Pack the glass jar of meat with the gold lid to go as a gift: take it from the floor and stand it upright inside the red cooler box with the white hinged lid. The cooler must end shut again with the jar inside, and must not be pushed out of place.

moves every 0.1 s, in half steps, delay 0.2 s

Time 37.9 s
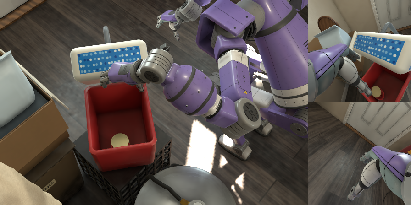C559 R514819536500600500427500568096t515488623i521606624m504606625r487607622e574751580 L477733411495599513593510464094t515508624i521399626m504399625r487398622e557730374

L523458597493524510500e463472504
L526472600493520504500
L528490600490514497500e436476510
L529510599490508491500e407496518
L527534590489504486500e394516525
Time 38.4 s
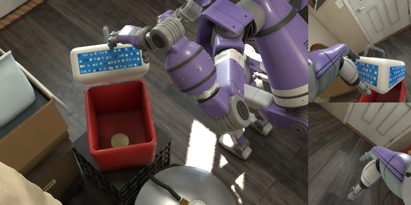C559 R514819536500600500427500568096t515488623i521606624m504606625r487607622e574751580 L483722435487599508581515444094t515508624i521399626m504399625r487398622e546724375

L524546572490500484500e406520528
L518542549494498486500e429518527
L512530529497498491500e459514517
L507516512
L503506505
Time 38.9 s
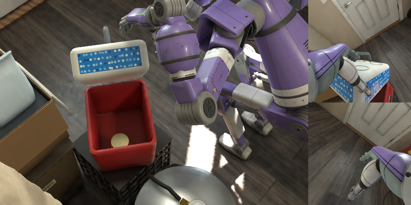C559 R514820536500600500427500568096t515488623i521606624m504606625r487607622e574751580 L489730453498600501582502442094t515508624i521399626m504399625r487398622e526728381

L500502500501500498500
hold
hold
L502504492
L504510480
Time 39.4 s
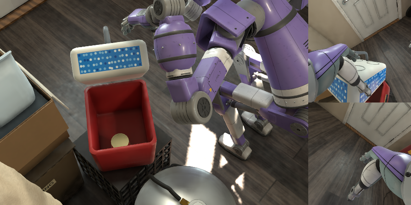C559 R514819537500600500427500568096t515488623i521606624m504606625r487607622e574751580 L490732454500600500582500442094t515508624i521399626m504399625r487398622e526728381

L505516462
L509522444
L512526424
L515530408
L516532405r499502501
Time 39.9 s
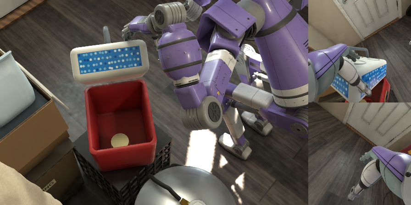C559 R514820537500600500427500568096t515488623i521606624m504606625r487607622e574751580 L491735447500600500582500442094t515508624i521399626m504399625r488397621e535731377

L516538405r499503501
L515546408
L514552412
L512556418r499503500
L513562422
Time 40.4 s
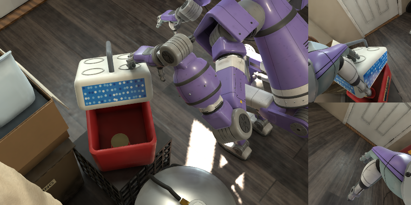C559 R514819536500600500427500568096t515488623i521606624m504606625r487607622e574751580 L495746421500600501581501442094t515507624i521399626m504399625r488398622e562747375

L511564428
L510562438
L507556450r501499500
L506550458
L505542468
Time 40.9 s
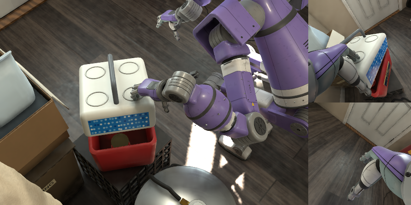C559 R514819536500600500427500568096t515488623i521606624m504606625r487607622e574751580 L498761403500600501582500442094t515507624i521399626m504399625r487400622e574759380

L505536476r500499500
L503528482
L502524486
L501520490
L500516492m500501500
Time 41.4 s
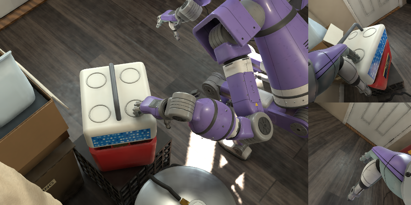C559 R514819536500600500427500568096t515488623i521606624m504606625r487607622e574751580 L499771396500600500582500442094t515507624i521399626m504399625r488399622e579763383

L500512494
L502510494
L501508496
L501508498
L500508500
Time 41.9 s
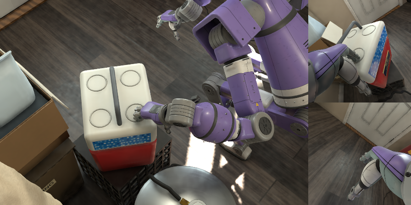C559 R514819536500600500427500568096t515488623i521606624m504606625r487607622e574751580 L500775394500600500582500442094t515507624i521399626m504399625r488399622e580764384

L501506498m499500500
L501506498
L501508498
hold
L499508498
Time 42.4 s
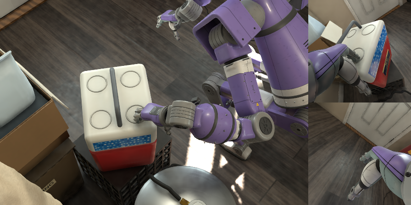C559 R514819537500600500427500568096t515488623i521606624m504606625r487607622e574751580 L500776394499600501582501442094t515507624i521399626m504399625r488399622e580765385

hold
hold
L500504500
L500494500
L502478499t500501500i500499500m499499502r500499500
L516454503m500499501
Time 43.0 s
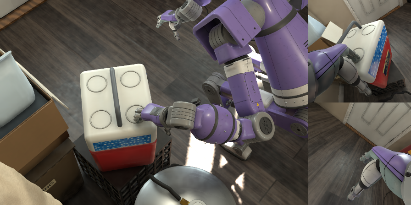C559 R514820536500600500427500568096t515488623i521606624m504606625r487607622e574751580 L500776394499600501582501442094t515507624i521399626m504399625r488399622e580765385

L536438507t500503499i500497499m501496500r500496500
L564436511t500503499
L582442512t500503499i500496499m500497499r500497500e570464511
L574456512t500502499r500498500e567466514
L552472509m500499500e547476512
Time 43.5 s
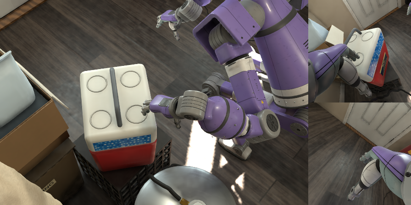C559 R514820536500600500427500568096t515488623i521606624m504606625r487607622e574751580 L509763395500600500582500442096t515510624i521396625m504395626r488395622e583760383

L526488504t500501500e517494507
Le508496502
hold
hold
hold
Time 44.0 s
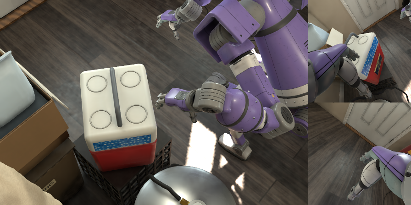C559 R514820536500600500427500568096t515488623i521606624m504606625r487607622e574751580 L518758397500600500582500442096t515512623i522394624m504394625r487393622e593755386

hold
hold
hold
hold
hold
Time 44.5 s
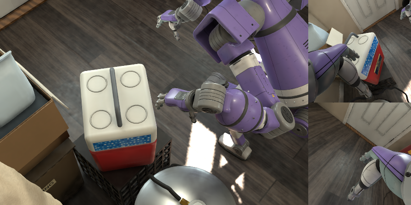C559 R514819536500600500427500568096t515488623i521606624m504606625r487607622e574751580 L518758397500600500582500442096t515512623i522394624m504394625r487393622e593755386

hold
hold
hold
